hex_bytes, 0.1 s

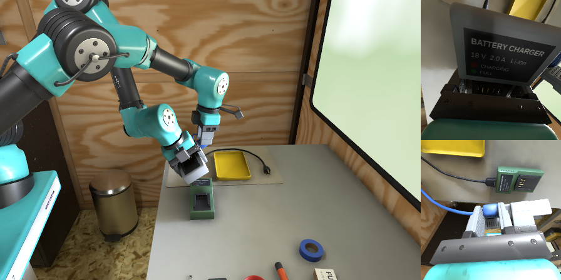R -18 410 783, -13 99 2, 30 6 -95, 29. L -57 465 711, 46 87 17, 84 -49 24, 75. Camera 611, 0 47 88, 100 0 0

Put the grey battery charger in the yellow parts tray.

7E18098118097E87F9FEC80B80E7FE8067F580E4F4
